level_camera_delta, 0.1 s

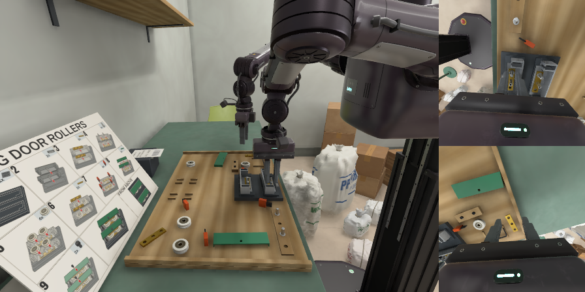R 91 319 889, 0 100 0, 32 0 95, 45. L 143 340 592, 0 100 0, -100 0 6, 13. Base. Camera 1221, -1 36 93, 100 4 0

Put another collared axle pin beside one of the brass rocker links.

R500500500 L499482478500500500500 B500500500
